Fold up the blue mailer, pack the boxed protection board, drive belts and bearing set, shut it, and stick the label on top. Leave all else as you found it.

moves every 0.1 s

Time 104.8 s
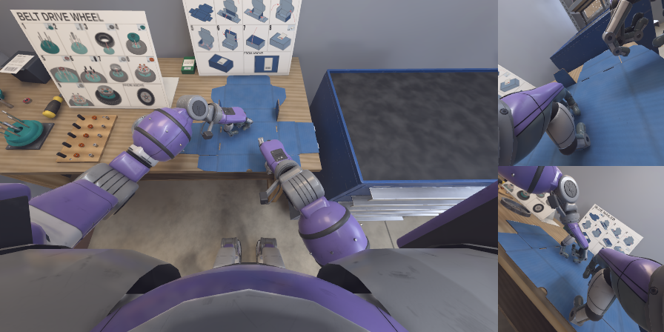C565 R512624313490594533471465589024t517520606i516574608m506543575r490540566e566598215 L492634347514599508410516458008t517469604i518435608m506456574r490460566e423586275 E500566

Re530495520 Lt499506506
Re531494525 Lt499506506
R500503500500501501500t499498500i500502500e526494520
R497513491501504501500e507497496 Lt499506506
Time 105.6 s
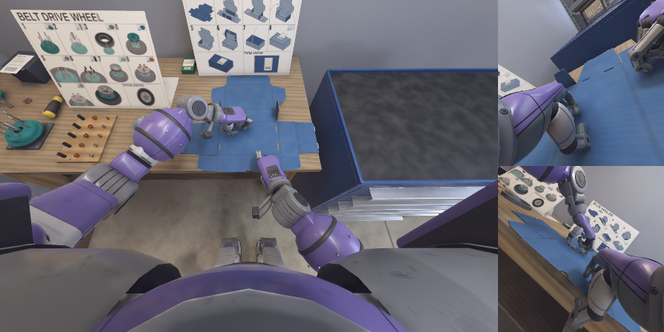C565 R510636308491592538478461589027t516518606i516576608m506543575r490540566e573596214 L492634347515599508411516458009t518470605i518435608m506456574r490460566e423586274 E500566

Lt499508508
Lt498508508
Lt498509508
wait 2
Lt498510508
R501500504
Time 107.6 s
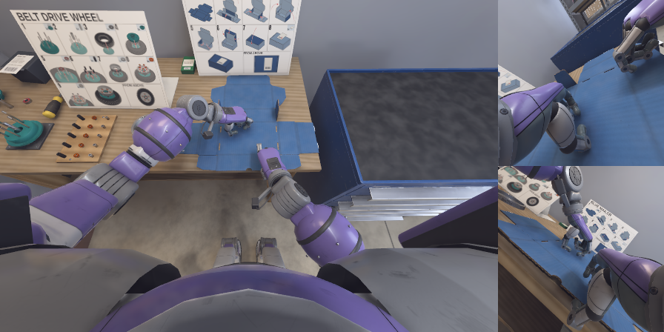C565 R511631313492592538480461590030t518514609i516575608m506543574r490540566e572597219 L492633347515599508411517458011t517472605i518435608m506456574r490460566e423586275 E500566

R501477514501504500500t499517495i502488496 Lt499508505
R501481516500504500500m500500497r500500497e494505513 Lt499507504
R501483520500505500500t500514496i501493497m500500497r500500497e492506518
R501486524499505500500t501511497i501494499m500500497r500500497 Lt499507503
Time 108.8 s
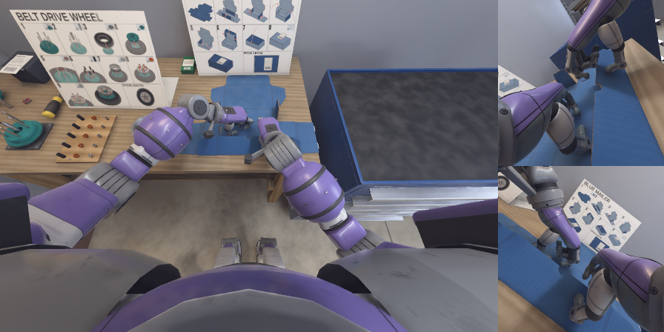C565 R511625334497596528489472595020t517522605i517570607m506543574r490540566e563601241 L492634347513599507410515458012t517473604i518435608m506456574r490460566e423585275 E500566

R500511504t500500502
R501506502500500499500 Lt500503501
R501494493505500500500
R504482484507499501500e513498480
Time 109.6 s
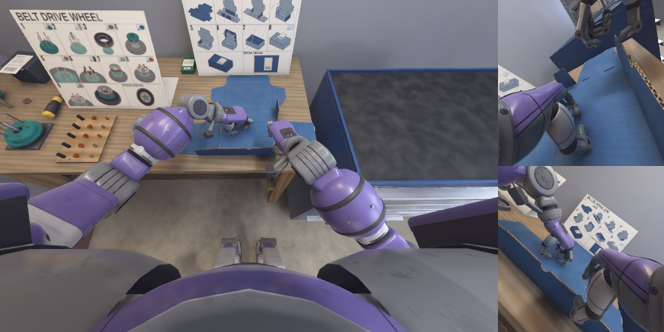C565 R520615321494596526474473593020t517522608i517570607m506543574r490540566e582595235 L492634347513599507410515458012t518473603i518435608m506456574r490460566e423585275 E500566

R531492477492484497500t500499499 Lt499503502
R531498479492484496500t500498498i500503500 Lt499503502
R532501480492485496500t499498498i499503500
R532501480492485496500t499498499
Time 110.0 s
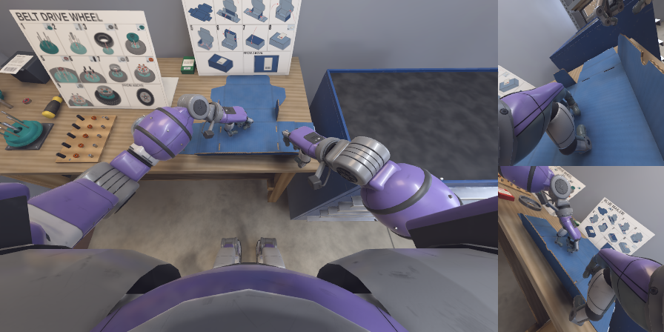C565 R532613312494599515454484587024t517520607i517574607m506543574r490540566e605578234 L492634347513599507410515458012t517473603i518435608m506456574r490460566e423585275 E500566

R531502481492484496500t499497500i499503500
R527507482492487496500
R516522485495495498500i500502500 Lt499504502
R506537490499503500500
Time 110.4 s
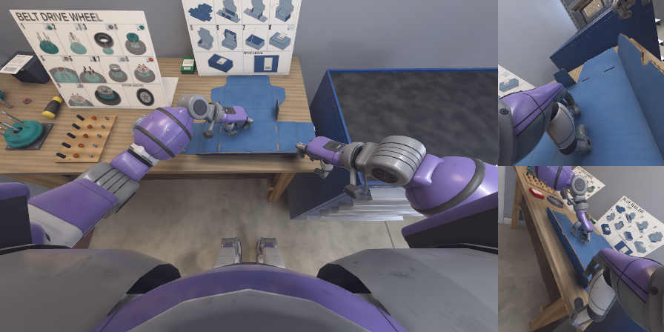C565 R545617302498600504437496578028t516517607i516577607m506543574r490540566e617559233 L492634347513599507410515458013t517473603i518435608m506456574r490460566e423585275 E500566

R500543497501510501500
R498539503502513501500
R498522504501509501500 Lt500504502
hold
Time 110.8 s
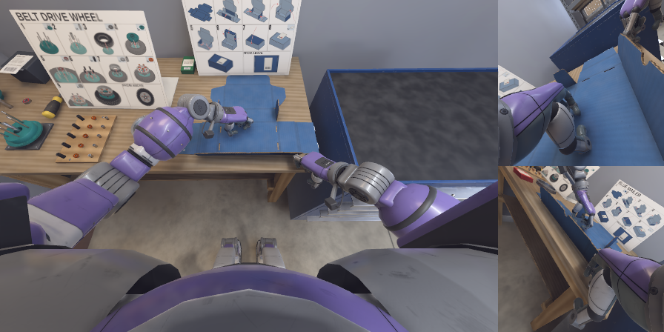C565 R545632301496600506449493586029t516517607i516578607m506543574r490540566e610571225 L492633347513599507410515458013t517473603i518435608m506456574r490460566e423585275 E500566

hold
Lt500504502
Lt500504502
R499501501 Lt500505502
hold
R498501500
Lt501505502
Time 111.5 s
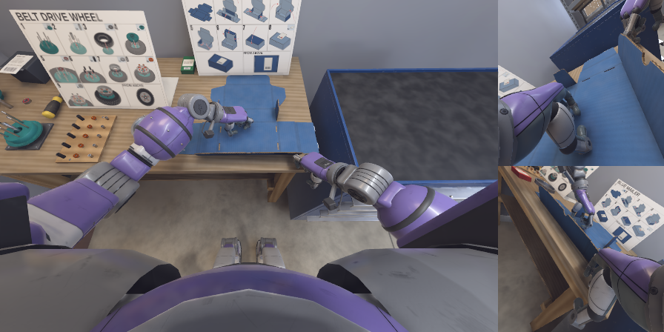C565 R545632301496600506450493586029t516517607i516578607m506543574r490540566e609571224 L492633347513599507410515458014t518474603i518435608m506456574r490460566e423585275 E500566

hold
R500500502 Lt501505502
Lt501506502
hold
hold
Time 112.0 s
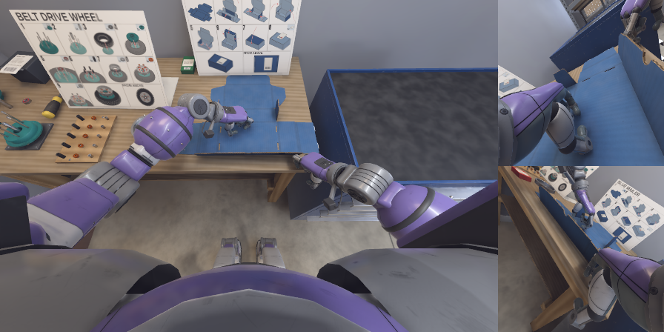C565 R545632301496600506450493586029t516517607i516578607m506543574r490540566e609571224 L492633347513599507410515458014t518475604i518435608m506456574r490460566e423585275 E500566

Lt502505501
hold
Lt503505501
hold
hold
Lt503506501
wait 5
R496501514501508500500
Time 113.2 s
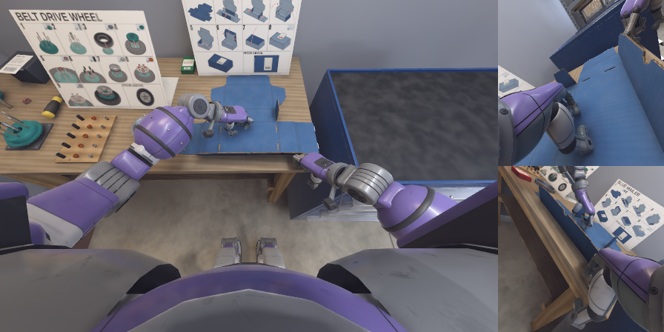C565 R545632301496600506450493586029t516517607i516578607m506543574r490540566e609571224 L492634348513599507410515459014t519474603i518435608m506456574r490460566e423585275 E500566

R493502527503515501500t500499500
R490501531504518501500
R488501530504518501500t500498501i499502501
R486499526505518501500i499502502
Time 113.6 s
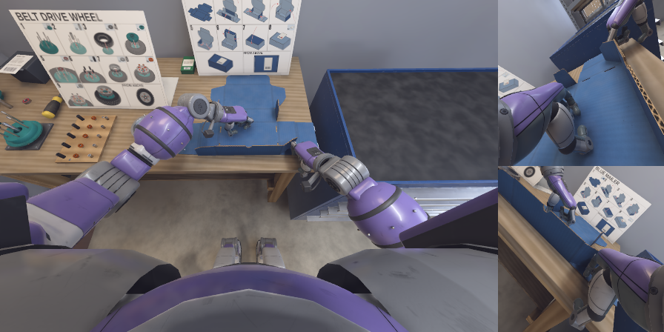C565 R541633314497599513476487596030t516515607i516578608m506543574r490540566e595586224 L492634348513599507410515459014t518475603i518435608m506456574r490460566e423585275 E500566

R483498522507517501500t500498502i499503503
R481496516509516501500
R478494512510515501500t500501500i500501500
R473492510509511500500t500503499i500497499
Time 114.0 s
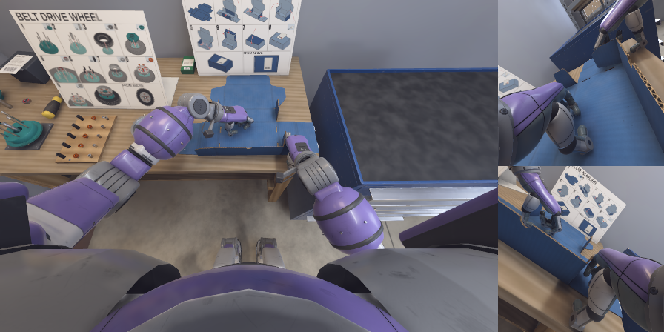C565 R532630321499597526499474597032t516515608i515580610m506543574r490540566e573597221 L492634348513599507410515459014t519475603i518435608m506456574r490460566e423585275 E500566

R470490508508506500500t500506499i501494498m500500497r500500497
R476492506t500508499i501492498
R484496503500498499500t501504499i501496499m500500497r500500497e492503506
R486497502498497499500t501507497i501493497m501500497r500500497e499502509
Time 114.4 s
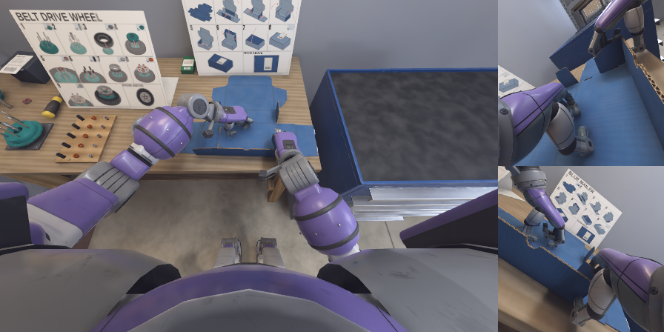C565 R525628323500595531501469595023t516520608i516573608m506543572r490540563e562600221 L492634348513599507410515459016t519476603i518435608m506456574r490460566e423585275 E500566

R486496502498497500500t501509497i501494497
R486495503497497500500i501494498r500500497
R488496503497497499500m501500497r500501497
R489496503497497499500t502510497
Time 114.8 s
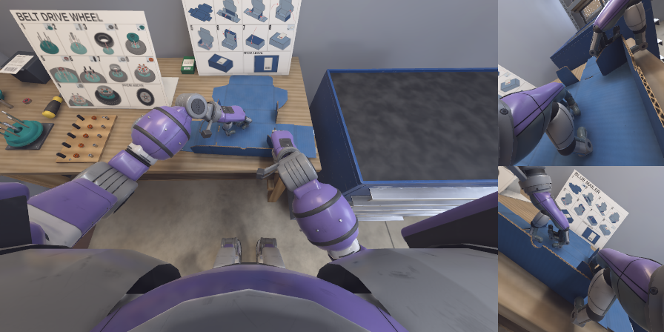C565 R521627323499597526497474596020t515520607i518566606m506543572r490541558e563600225 L490633348513599508410515459016t517477604i518435608m506456574r490460566e422585275 E500566

R489496503496498499500m501500497r500501498
R488496503496498499500r500501498
R488496503497498499500 Lt505503501
R490496503m501500497r500501499 Lt505503502
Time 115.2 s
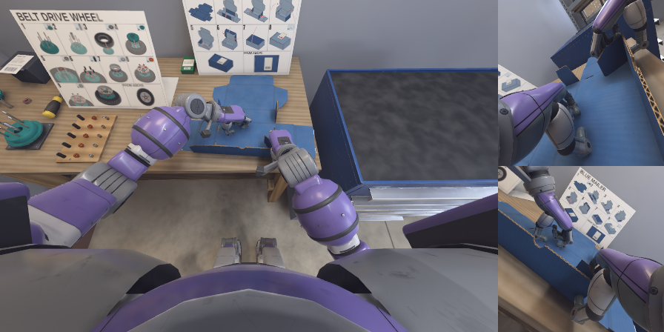C565 R520627322498598521494479598018t516522607i518566606m505543571r490542556e563601227 L490633348513599508410516459016t516477604i518435608m506456574r490460566e422585275 E500566

R490496503r500501499
R490496503 Lt505503501
R491495503
Rm501500497
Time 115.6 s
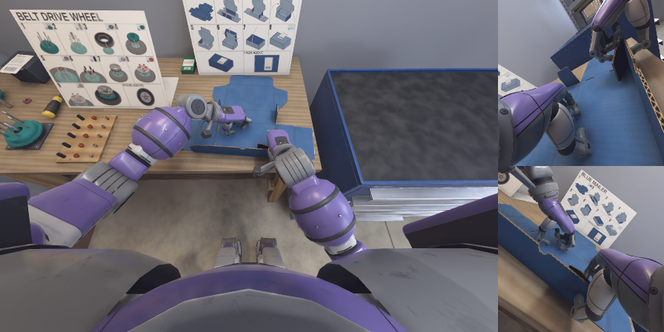C565 R518626322498598521494479598016t516523607i518566606m506543569r490543556e562601227 L491633348514599508410516459017t516477604i518435608m506456574r490460566e423585275 E500566

Rm500500497 Lt505503501
Rm500500497 Lt505503502
Rm500500497
Rm500500497
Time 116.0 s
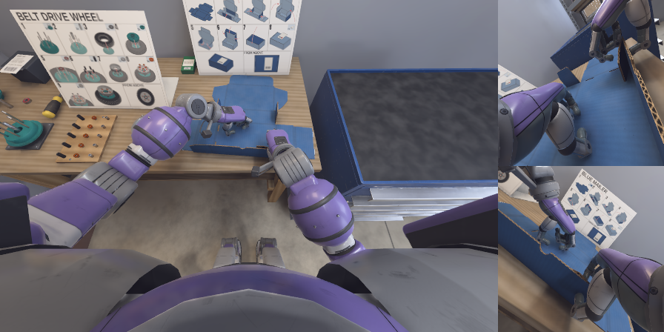C565 R518626322499598521494479598016t517525607i518566606m506544566r490543556e561601228 L491633348513599508410516459017t516478604i518435608m506456574r490460566e423585275 E500566

Rm500500497 Lt505503501
Rm500500497
Rm500500497
R500498504t500502498i500502500
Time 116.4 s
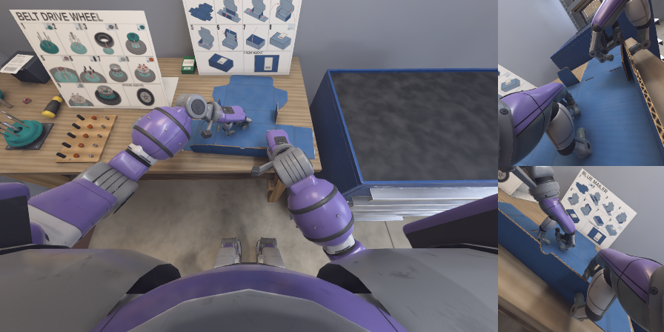C565 R518626322499598521494479598016t517525607i518566606m506545564r490543556e561601228 L491633348514599508410516459017t516477604i518435608m506456574r490460566e423585275 E500566

R501496504t500504498i500501500 Lt506503502
R501492504t500502498i500502501
R503488504t500504497i500499500
R504484504t499501498i499501500m500500499r500501500
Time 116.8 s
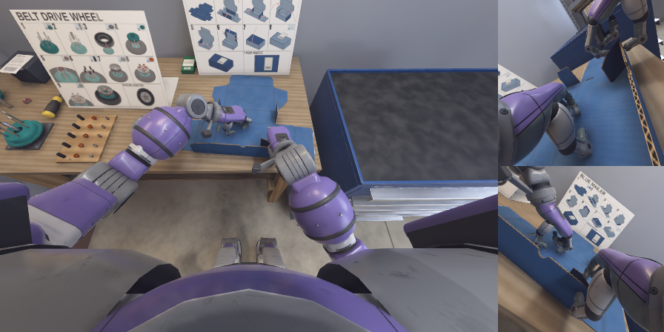C565 R518622322499598521494479598015t518526606i518567606m506545563r490543555e561601229 L491633348513599508410516459017t516478605i518435608m506456574r490460566e423585275 E500566

R505477504t500502499i500499500 Lt505503502
R510476505500497500500t500501500
R522487507499491500500t500501500i500500501r500499500
R532496508499486500500t499495501i499505501m500499505r500498504
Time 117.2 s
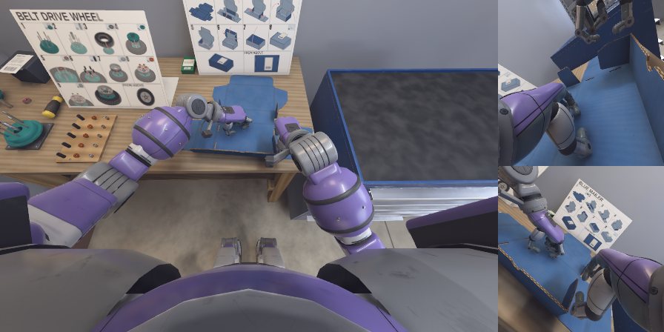C565 R525614324497598521486479597015t517527606i517567607m506545562r490543556e567600233 L491633348513599508410515459017t516478605i518435608m506456574r490460566e423585275 E500566

R535500508500485500500m500499506r500497506
R535504506500485500500m500500507r500498508
R535512504501485500500t500496500i500503500m500500506
R535520502502486500500t500496500i500504500m500500505r500500504 Lt505502502
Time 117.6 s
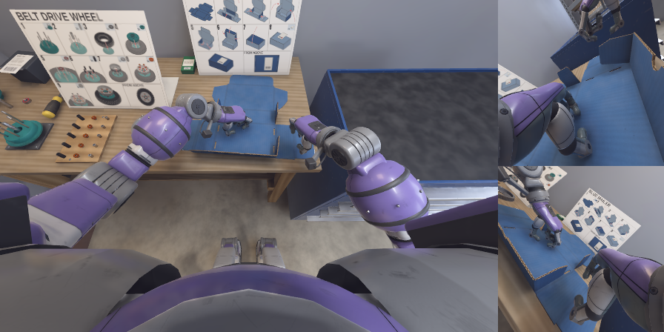C565 R540617326493597521464478591023t517520606i517573607m506544571r490540564e589591232 L491633348513599508410515459017t516478605i518435608m506456574r490460566e423585275 E500566

R536526500502487500500m500499504
R532529499502489500500
R520528501502494500500i499501500r500500501
R510525502501497500500
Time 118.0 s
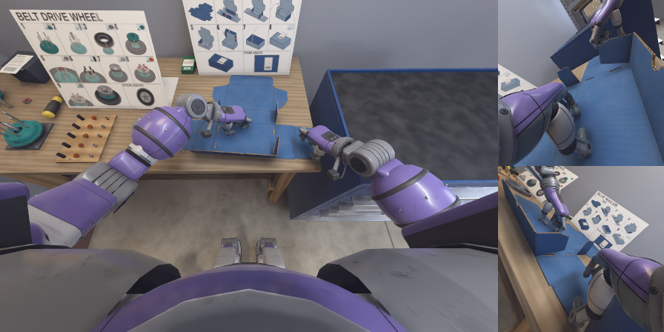C565 R551629325491597523452475584026t517518607i516576607m506543574r490540566e602580230 L491633348513599508410515459017t516478605i518435608m506456574r490460566e423585275 E500566

R504520502
R501514502
R499508501
Rt499499500
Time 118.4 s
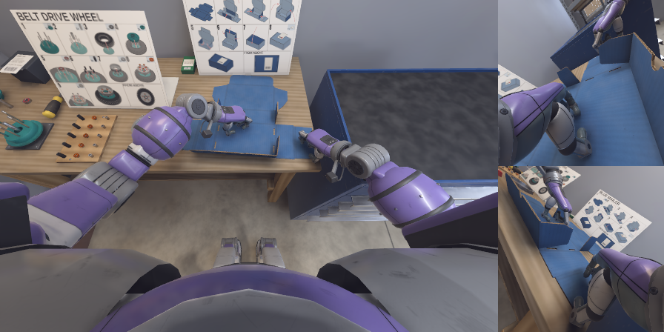C565 R551632326491597523452475584026t516519606i516576607m506543574r490540566e603580230 L491633348513599508410515459017t516477605i518435608m506456574r490460566e423585275 E500566

hold
hold
Rt501498501
R500506502500500500500t501497501
hold
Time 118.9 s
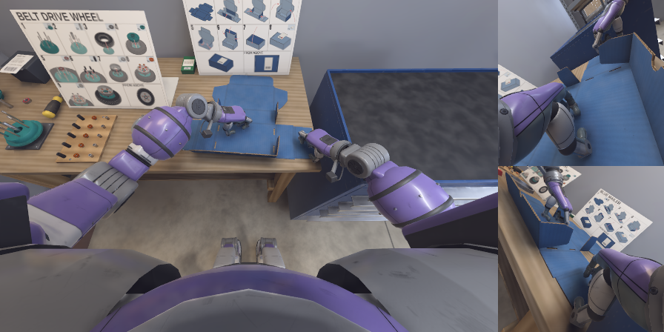C565 R551632326491597523451476584026t515518606i516576607m506543574r490540566e602580230 L491633348513599508410515459017t516477605i518435608m506456574r490460566e423585275 E500566

Rt501497501
Lt505502502
hold
hold
Rt502497501
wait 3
R501507500
R500505499
R499499496500502501500
R496495492500504502500
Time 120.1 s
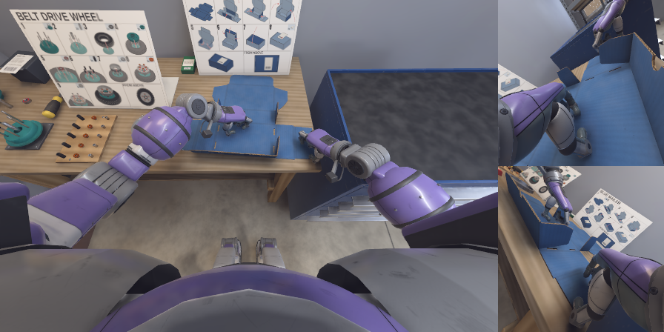C565 R551632324491597523452476585028t517517607i516576607m506543574r490540566e602580229 L491633348513599508410515459017t516477604i518435608m506456574r490460566e423585275 E500566

R493497487500506503500 Lt505501502
R494503487500507503500t499501499
R497509493500505502500t499502499
R500510500
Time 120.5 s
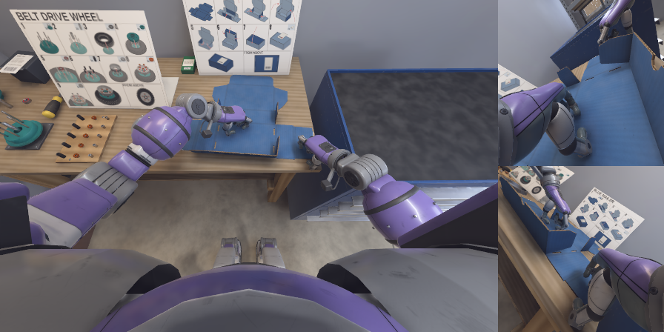C565 R549632320489597524461474588028t517516607i516576607m506543574r490540566e597584221 L491633348513599508410515459017t516477604i518435608m506456574r490460566e423585275 E500566

hold
hold
hold
hold
Rt499500500
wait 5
Lt505501502
hold
Rt499499501
hold
hold
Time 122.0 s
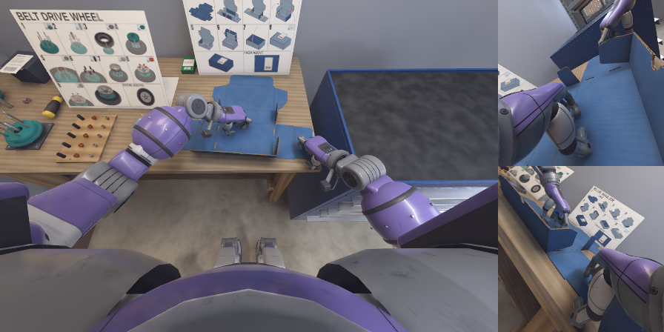C565 R549633320490597524461474588027t516518607i516576607m506543574r490540566e597584222 L491633348513599508410515459016t516477604i518435608m506456574r490460566e423585275 E500566

R501504507 Lt505501501
R501503512
R501503510501500500500
R501502505502500501500
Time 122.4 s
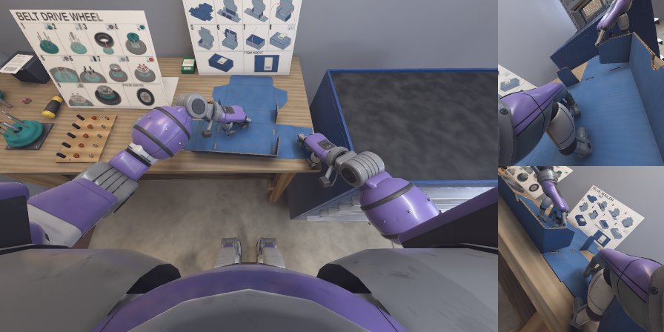C565 R549632322490596524461474588028t516517607i516576607m506543574r490540566e596585224 L491633348513599508410515459017t516477604i518435608m506456574r490460566e423585275 E500566

R501500503503500502500
R501496503504499502500
R500493503505499502500
R499489503505500502500t499502499 Lt505500502
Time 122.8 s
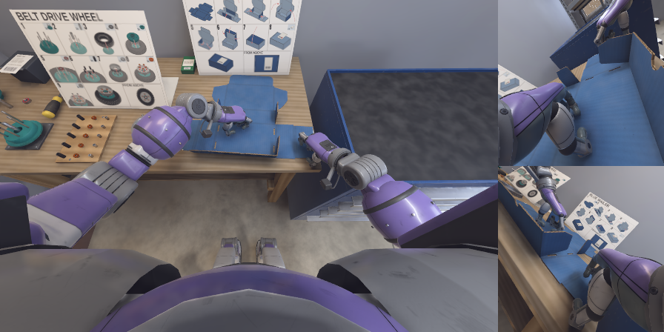C565 R549631323487595529461468587029t516516608i516576607m506543574r490540566e597584222 L491633348513599508410515459017t517477604i518435608m506456574r490460566e423585275 E500566

R498487503505500502500
R497485503504500502500t498503498
R496483504504500502500
R494482503504500502500t500500499
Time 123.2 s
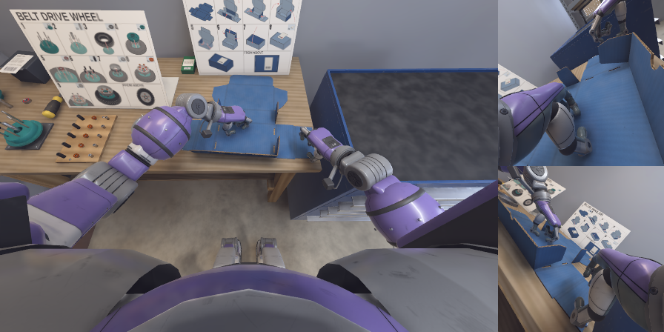C565 R547623323484592536463461584026t515519606i516576607m506543574r490540566e597584220 L491634348513599508410515459016t517476604i518435608m506456574r490460566e423585275 E500566

R491481502504500502500t501499500
R488479502504499502500
R485478503505498503500
R482478504506497503500
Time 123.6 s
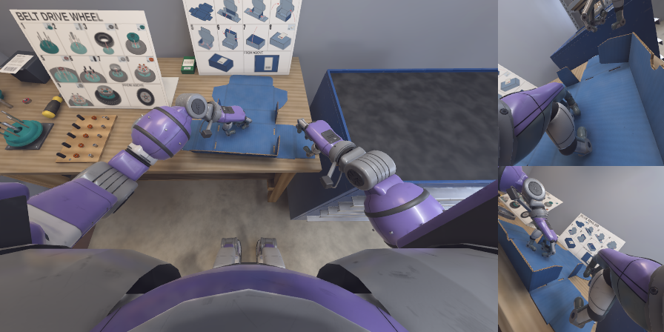C565 R542614324481589542463454581027t516518606i516576607m506543574r490540566e595585219 L490634348513599508410515459015t517476604i518435608m506456574r490460566e423585275 E500566

R476479504506496503500
R471481504506495503500
R466484505506495503500
R463488505505495503500
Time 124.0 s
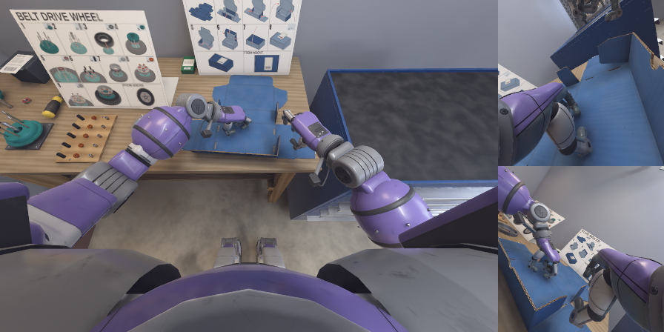C565 R529605326475584548460445573027t516518606i516576607m506543574r490540566e590589222 L490634348513599508410515459015t517476604i518435608m506456574r490460566e423585275 E500566

R460494505504495503500
R464499503502495502500
R482497488
R500494475
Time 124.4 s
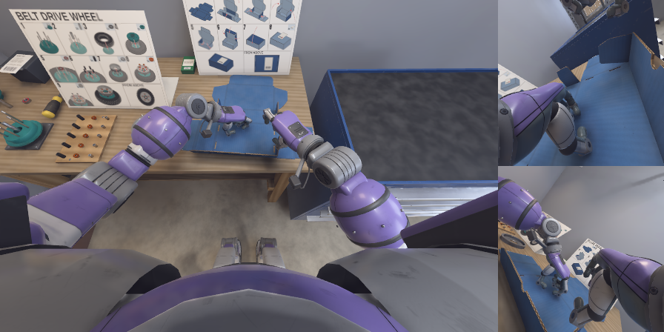C565 R515602324469581550457441569027t516518606i516576607m506543574r490541566e582594224 L491633348513599508410515459015t517476604i518435608m506456574r490460566e423585275 E500566

R506496480500499501500
R504500494 Lt504500501
hold
hold
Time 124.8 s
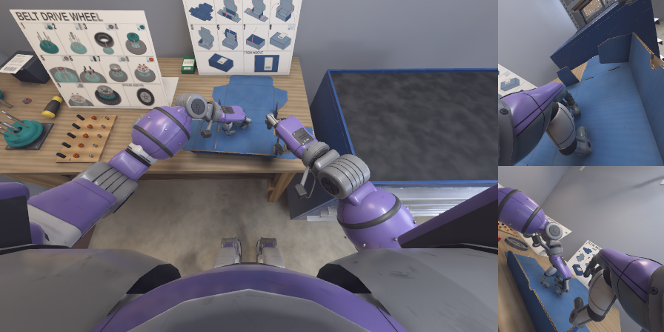C565 R516601319468581550457441568027t516518606i516576607m506543574r490541566e584592219 L490634348513599508410515459015t517475604i518435608m506456574r490460566e423585275 E500566

hold
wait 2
R502502502
hold
hold
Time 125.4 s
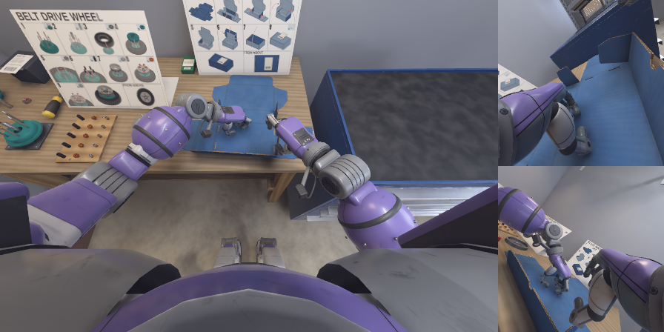C565 R517601319468581550457441568027t516518606i516576607m506543574r490541566e585592219 L490634348513599508410515459015t517475604i518435608m506456574r490460566e423585275 E500566

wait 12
Lt505500501
R509506502497502498500
R522515504491504495500
R532522505487505493500
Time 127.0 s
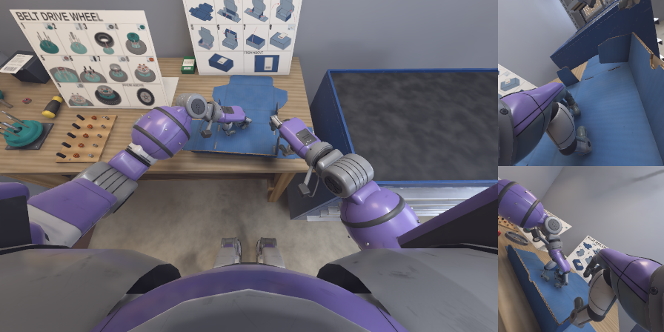C565 R520603319471583548457444571027t516518606i516576607m506543574r490541566e586591220 L490634348513599508410515459015t517475604i518435608m506456574r490460566e423585275 E500566

R534523506486505492500
R534525505487505493500
R535528504488504494500
R537531503489503494500
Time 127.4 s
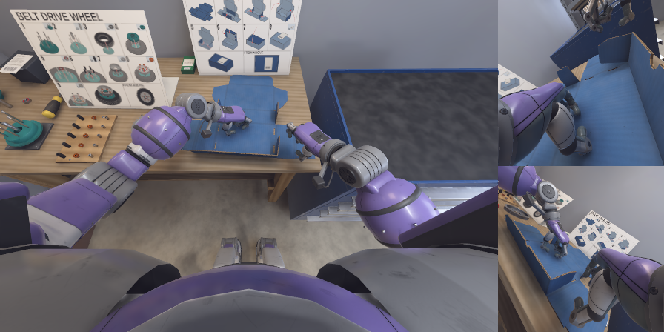C565 R537616320485594529458467584027t516518606i516576607m506543574r490541566e594587223 L490634348513599508410515459014t517475604i518435608m506456574r490460566e423585275 E500566

R536531503490503494500
R529530502491503495500 Lt504500501
R517527503494502497500
R508524503
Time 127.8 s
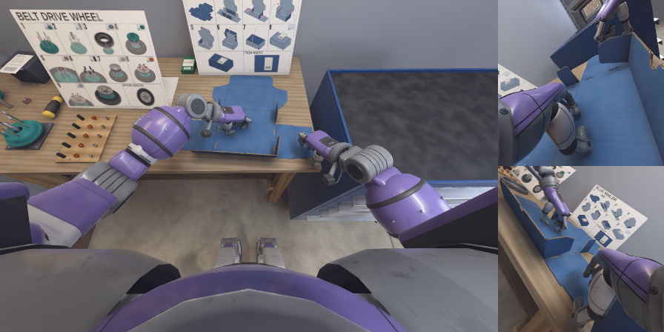C565 R549629320492598518459480589027t516518606i516576607m506543574r490541566e598583225 L490634348513599508410515459014t517475604i518435608m506456574r490460566e423585275 E500566

R503519503
R501513505
R501506511
R501504511
